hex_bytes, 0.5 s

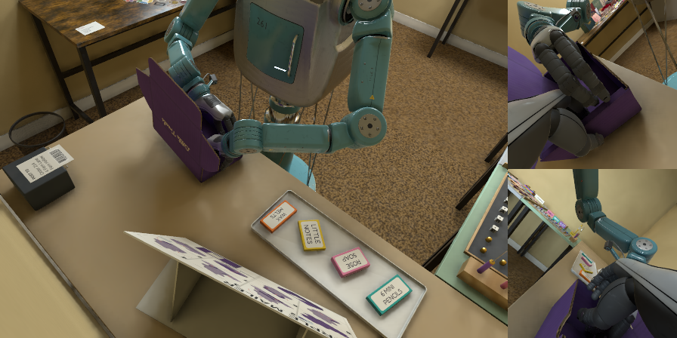R -18 710 713, 28 91 -31, 62 -42 -67, 32, tips 15 26 124, 21 78 126, 5 68 126. L -38 759 660, -1 100 0, 73 0 -68, 4, tips 14 -36 123, 19 -54 124, 5 -56 122. Base. Camera 790, 6 76 65, 100 -8 0

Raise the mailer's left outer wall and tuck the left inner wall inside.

800800800800800800DC880080080080078B7DE8008008007D781E7968077E07F3FFF800800800800800800800800800800800800
